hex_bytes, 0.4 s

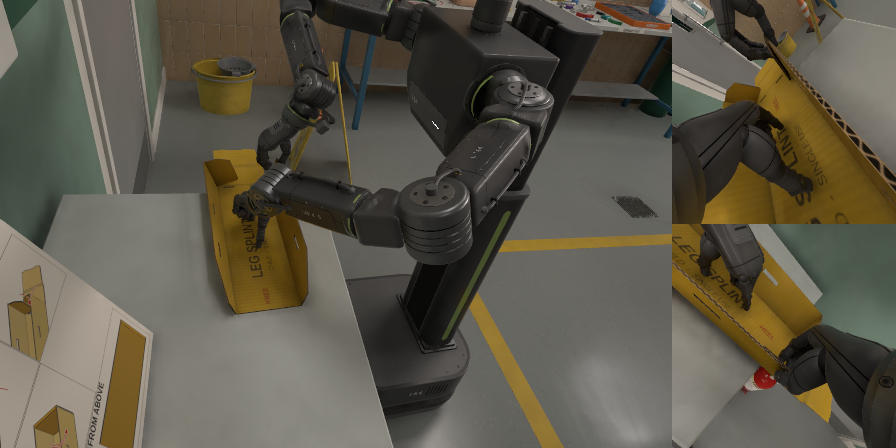R -52 601 878, 10 99 4, -93 10 -35, 2, tips 11 34 102, 18 49 104, 3 47 104, -11 47 102, -24 49 92. L -81 647 717, -15 99 -4, 34 2 -94, 54, tips 15 8 103, 12 -80 106, 5 -37 62, -8 -34 56, -18 -33 50. Base. Camera 1460, 10 65 76, 99 -15 0

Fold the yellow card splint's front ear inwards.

8267EF80A800800800F0C7F07398597FE87D8397FD83C81C8008008008008008007FF8088018008008005C28008008007FE7EA7FF800800800800800800800800800800800800
